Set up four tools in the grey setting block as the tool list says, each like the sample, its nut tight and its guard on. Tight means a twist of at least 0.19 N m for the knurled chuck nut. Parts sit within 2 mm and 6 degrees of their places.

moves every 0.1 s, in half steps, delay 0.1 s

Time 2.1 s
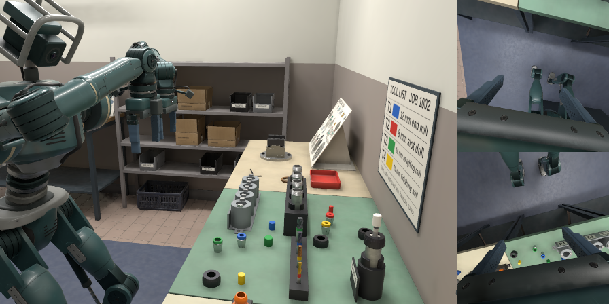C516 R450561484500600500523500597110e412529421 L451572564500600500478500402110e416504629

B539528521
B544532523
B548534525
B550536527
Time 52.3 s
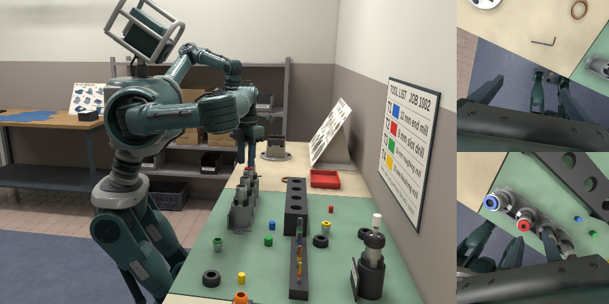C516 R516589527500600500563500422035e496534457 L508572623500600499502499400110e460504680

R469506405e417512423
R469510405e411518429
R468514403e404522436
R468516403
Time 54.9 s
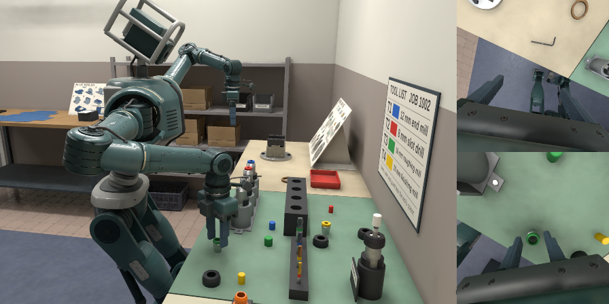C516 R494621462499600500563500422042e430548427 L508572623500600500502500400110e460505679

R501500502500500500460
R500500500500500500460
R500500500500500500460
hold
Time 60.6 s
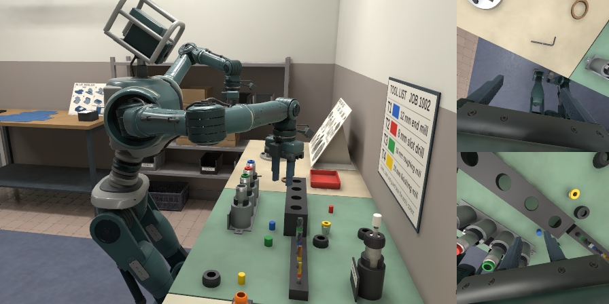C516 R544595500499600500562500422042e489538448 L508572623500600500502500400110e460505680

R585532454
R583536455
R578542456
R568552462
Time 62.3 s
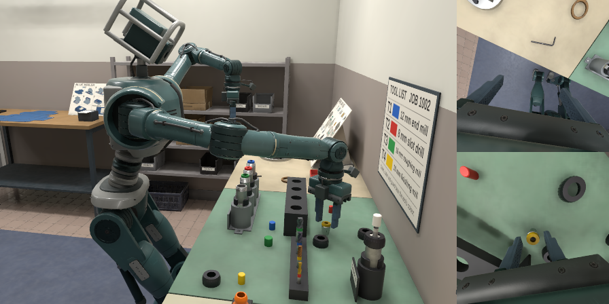C516 R571620485499600499563500422042e501551462 L508572623500600500502500400110e460504680

hold
R500500500500500500460
R500500500500500500460
R500500500500500500462
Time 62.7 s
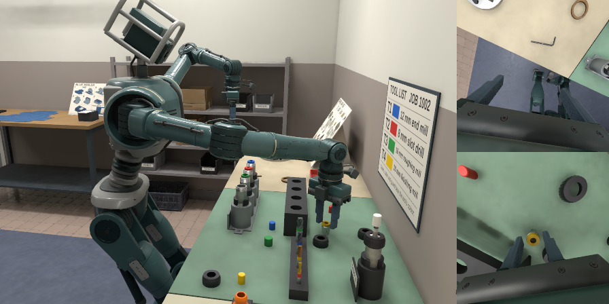C516 R571620485499600499563500422033e501552463 L508572623500600500502500400110e460504680

hold
hold
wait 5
R499476498
R496450500
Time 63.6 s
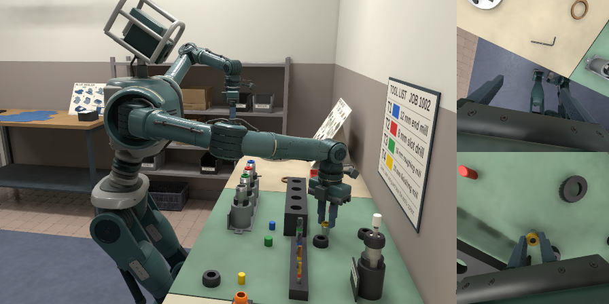C516 R571620485499600499563500422024e501552463 L508572623500600500502500400110e460504680

R484428505
R472420507
R457420509
R443426513
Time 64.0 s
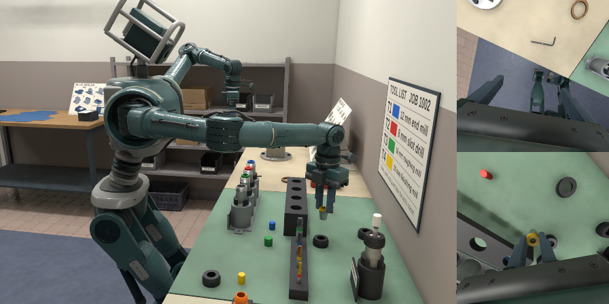C516 R568607486500600499563499422024e498545458 L508572623500600500502500400110e460504680

R428436515e461468458
R417444517e456472457
R411454518e455480459
R406460521e454486462
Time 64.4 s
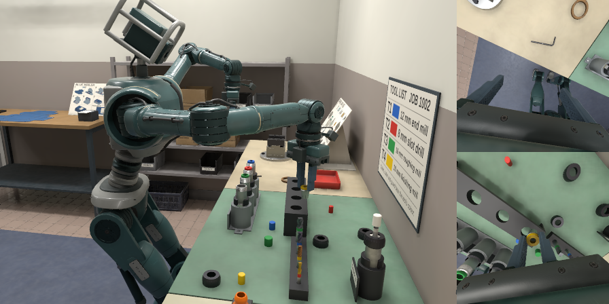C516 R553593489500600499562499422024e490539449 L508572623500600500502500400110e460504680

R404468522e457490467
R402474523e456492468
R401478521
R401482521
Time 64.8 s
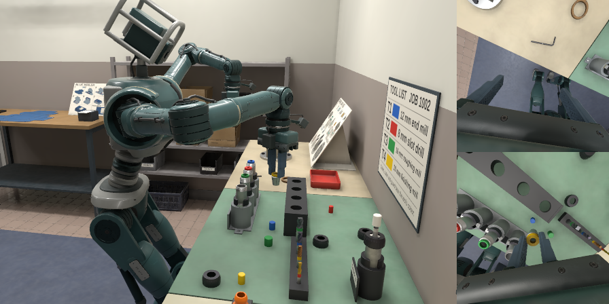C516 R533585494500600499562499422024e480536441 L508572623500600499502499400110e460505680

R412494520
R429506517
R456518512
R478526506
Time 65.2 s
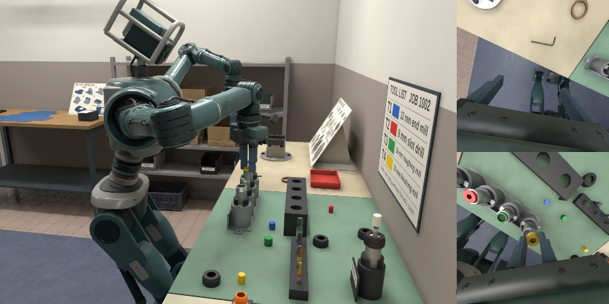C516 R514583498500600499562499422024e472537437 L508572623500600500502500400110e459505680

R492518502
hold
hold
R502508499
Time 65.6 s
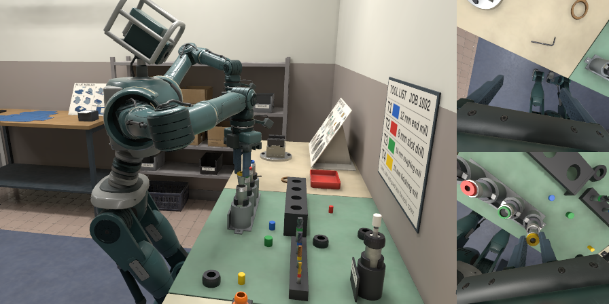C516 R511587499500600500562500422024e471538436 L508572623500600500502500400110e459505680

R502518499
R500528500
R500530500
R500526500
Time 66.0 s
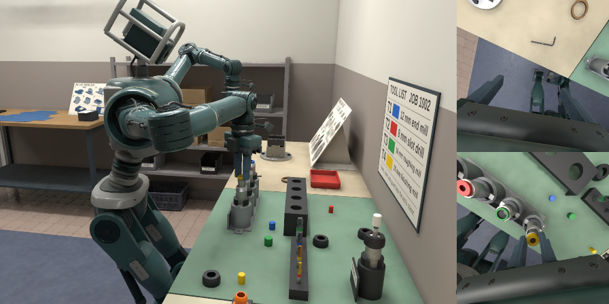C516 R512590499499600500562500422024e471539436 L508572623500600500502500400110e459505680

R500518500
R500510500
R500506500
hold
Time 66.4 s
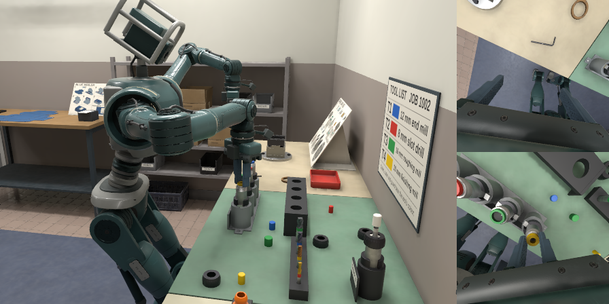C516 R511595499499600500562500422024e471541436 L508572623500600500502500400110e459505680

hold
R500500500
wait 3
R500500500500500500514
R500500500500500500511
hold
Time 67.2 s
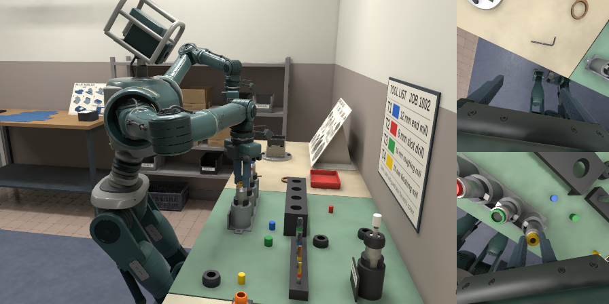C516 R511595499500600500562500422025e471541436 L508572623500600500502500400110e459505680

hold
hold
hold
R502484499
R505468492
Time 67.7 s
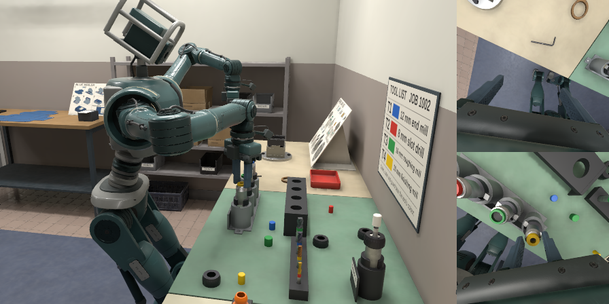C516 R511595499499600500562500422035e471541436 L508572623500600500502500400110e459505680

R516466476
R530476457500500500494
R543488435
R551498421
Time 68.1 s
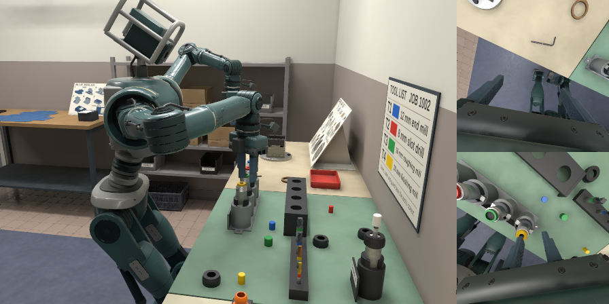C516 R516588492499600500562500422031e469540435 L508572623500600500502500400110e459505680

R555508416
R555512416
R556516418
R556520418
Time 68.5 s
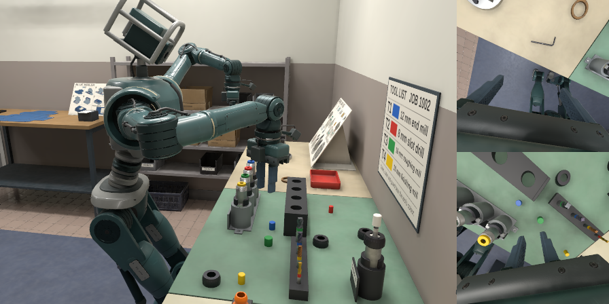C516 R526590476499600500562501422029e465542433 L508572623500600500502500400110e459505680

R554524419e507498503
R553528420
R550532428
R543540439
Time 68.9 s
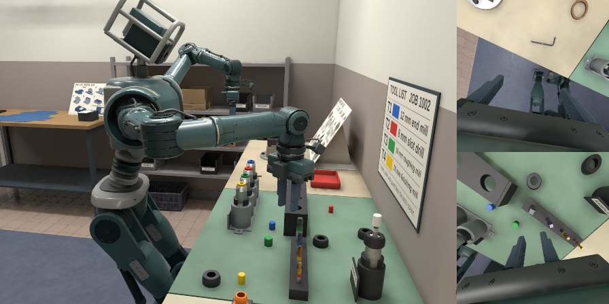C516 R539595456499600500562501422029e467542434 L508572623500600500502500400110e460504680

R529540462
R513536483
R504520495
hold
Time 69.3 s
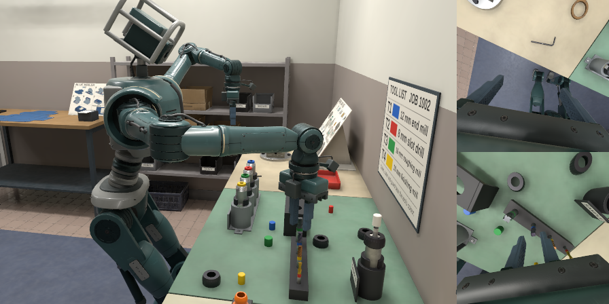C516 R544603449499600500562501422029e471544435 L508572623500600500502500400110e460504680

hold
hold
R503518501
R503536501
R500544500
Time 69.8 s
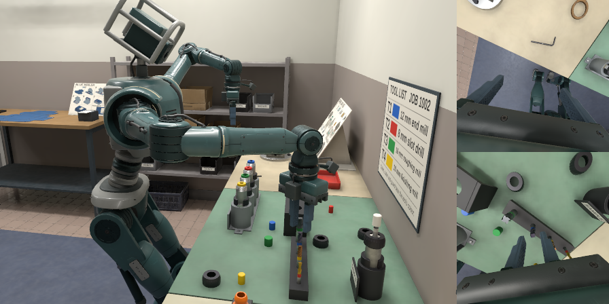C516 R544605449499600499562500422029e471545435 L508572623500600500502500400110e460504680

R500542500
R500532500
R501518502
R500508500
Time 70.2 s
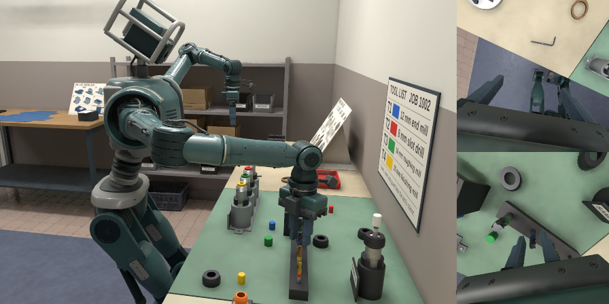C516 R544613449499600499562500422029e472547436 L508572623500600500502500400110e460504680

R500502500
hold
R500500500500500500471
hold
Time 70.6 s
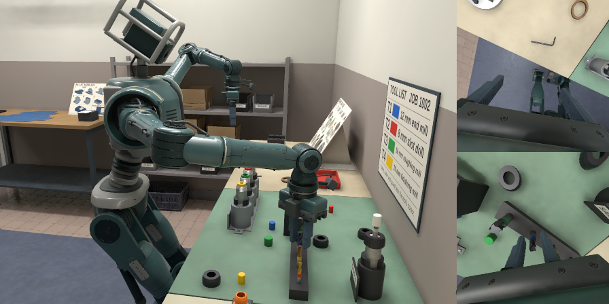C516 R544615449499600499563500422029e472548436 L508572623500600500502500400110e460504680

hold
hold
hold
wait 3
R500474500
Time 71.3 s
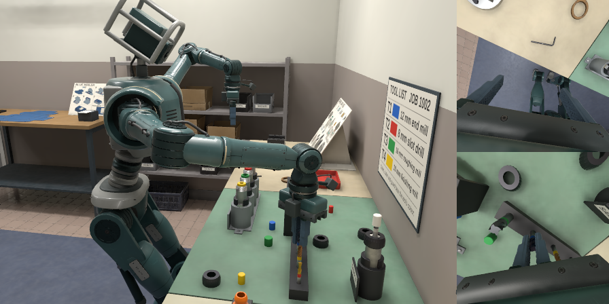C516 R544615449499600499563500422011e472548436 L508572623500600500502500400110e460504680

R498446501
R498424508
R496418516
R493418532
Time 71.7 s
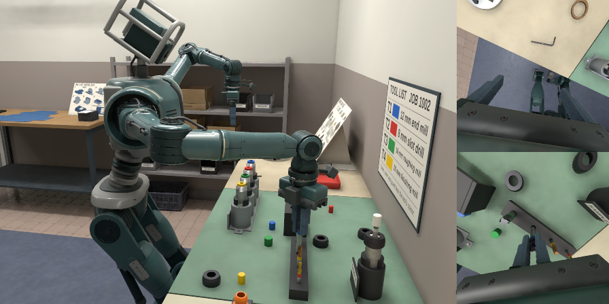C516 R544605449499600500562500422011e471545435 L508572623500600500502500400110e460504680

R489424548e505474504
R485434565e509472507
R482442576
R481452586
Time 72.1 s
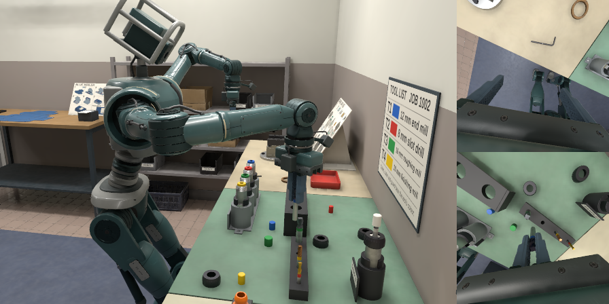C516 R542588459500600499562500422011e471540436 L508572623500600500502500400110e460505679

R480460596
R479466601
R477472602
R477478602
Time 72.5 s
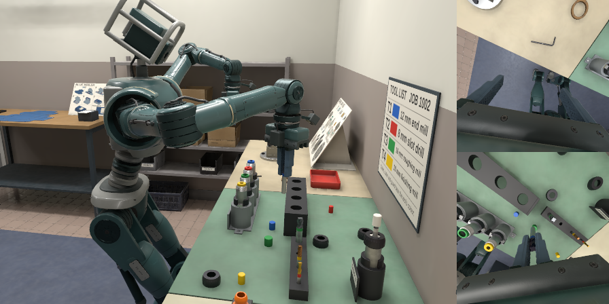C516 R538579480499600499562500422011e476536439 L508572623500600500502500400110e460505679

R478482604
R479486606e544478539
R479488606e545474545
R476490605e547476551
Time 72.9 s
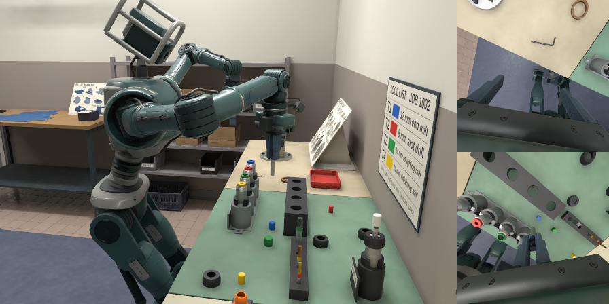C516 R534575499500600499562500422011e485532446 L508572623500600500502500400110e460504679

R478492604
R476492605
R477494607
R477498607
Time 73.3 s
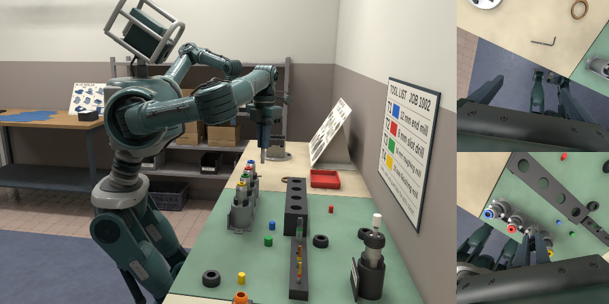C516 R528573525500600499562499422011e496528459 L508572623500600500502500400110e460504679

R480504603
R481512590
R485518572
R491526543e514502536
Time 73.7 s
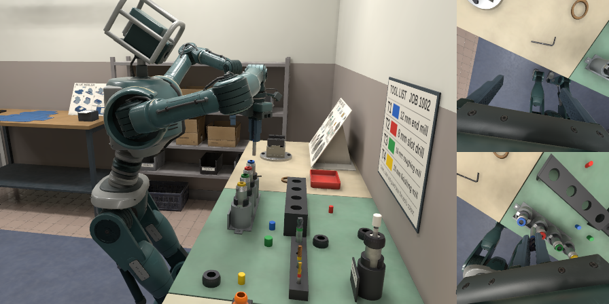C516 R524574547500600499562499422011e505526475 L508572623500600500502500400110e460504679

R497528518e506504515
R499518505
R500506500
hold
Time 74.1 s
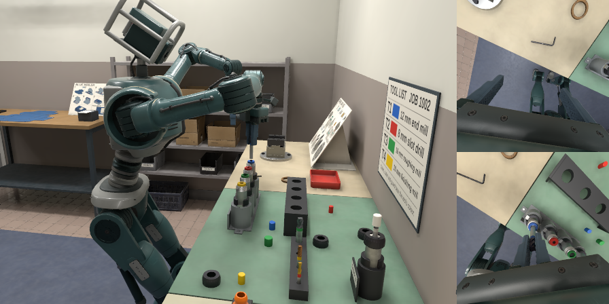C516 R523579553500600499562500422011e507526480 L508572623500600500502500400110e460504679

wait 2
R500502500
R499504498
R499508498
R500510500
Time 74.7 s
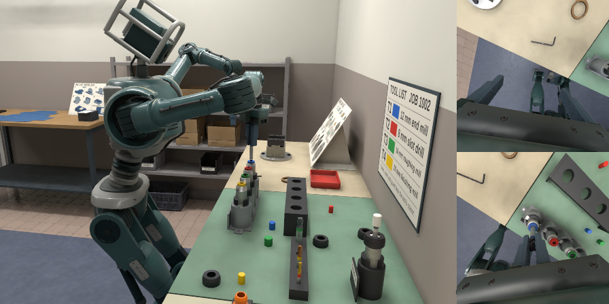C516 R523579553500600499562500422011e507527480 L508572623500600500502500400110e460504680

R500512500
R500512500
R500510500
R500510500
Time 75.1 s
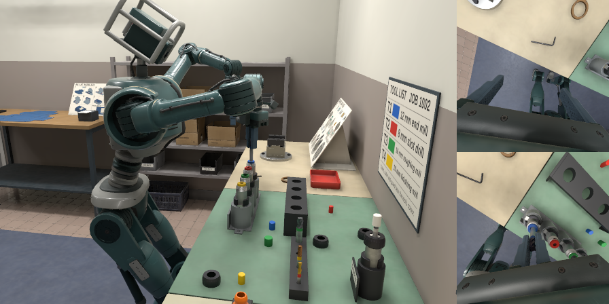C516 R523582553500600499562500422011e507528480 L508572623500600500502500400110e460504680

R500512500
R500512500
R500512500
R500510500
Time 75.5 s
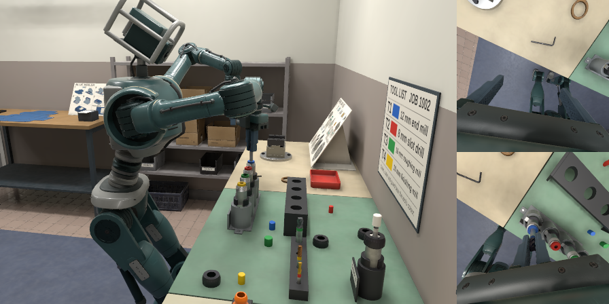C516 R523584553500600499562500422011e508529480 L508572623500600500502500400110e460504680

R500510500
R500510500
R500512500
R500512500
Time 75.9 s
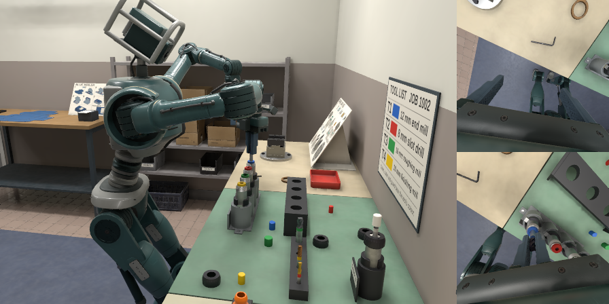C516 R523587553500600499562500422011e508530480 L508572623500600500502500400110e460504680

R500510500
R500506500
hold
hold
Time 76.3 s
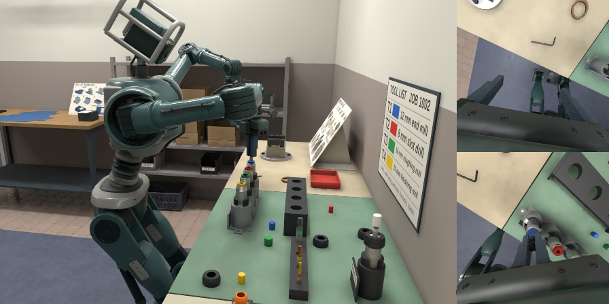C516 R523589553500600499562500422011e508531480 L508572623500600500502500400110e460504680

R500500500500500500514
R500500500500500500511
hold
hold
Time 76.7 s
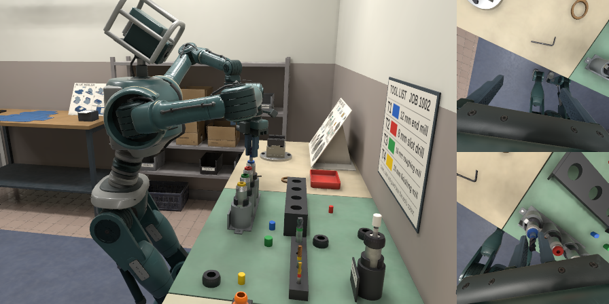C516 R523589553500600499562500422025e508531480 L508572623500600500502500400110e460504680

hold
hold
hold
hold
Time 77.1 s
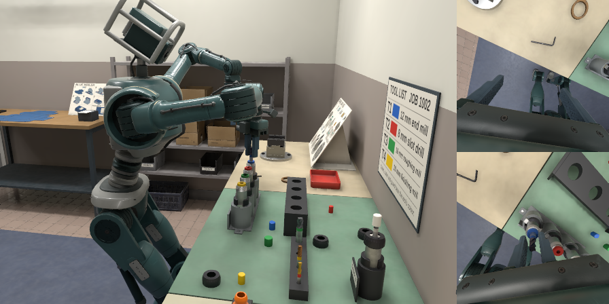C516 R523589553500600499562500422022e508531480 L508572623500600500502500400110e460504680

hold
R500478500
R501454497
R501450495
R501458486
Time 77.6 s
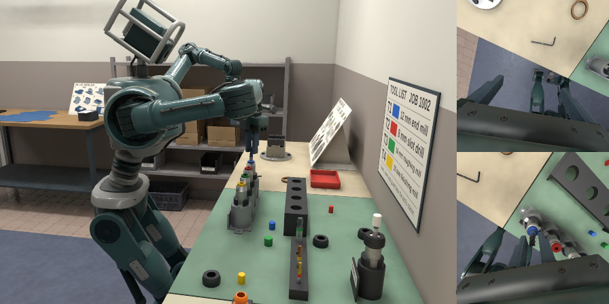C516 R523584553500600499562500422022e507529479 L508572623500600500502500400110e460504680

R504472460
R509486432
R511498410
R512504400
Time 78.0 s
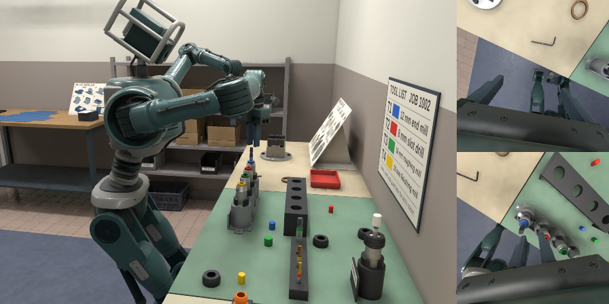C516 R524578545500600500562500422022e504527472 L508572623500600499502499400110e460504680

R512508395
R512512395498500501503e446514425
R512514395e442512430
R513514397
